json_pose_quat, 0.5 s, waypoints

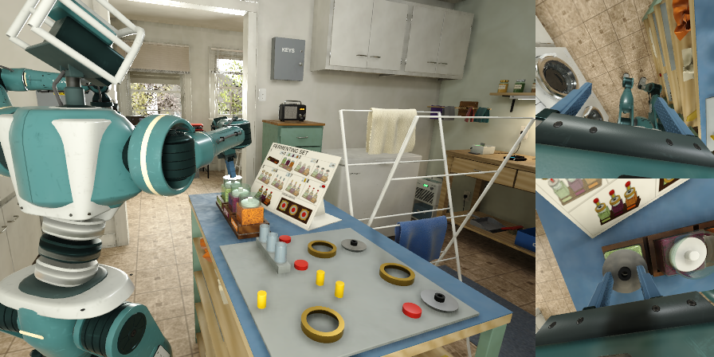R 638 -143 157, 12 -17 -98, -82 -58 0, 42. L 352 221 288, 0 0 -100, 0 -100 0, 110. Base. Camera -549 -591 469, 94 23 -25, 25 -97 3
{"right": {"position": [0.638, -0.143, 0.157], "rotation": [0.048, 0.883, -0.458, 0.094], "gripper": 0.042}, "left": {"position": [0.352, 0.221, 0.288], "rotation": [0.000, 1.000, 0.000, 0.000], "gripper": 0.110}, "base": [0.000, 0.000, 0.000]}

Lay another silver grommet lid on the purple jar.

{"right": {"position": [0.619, -0.187, 0.192], "rotation": [0.042, 0.882, -0.462, 0.084]}}
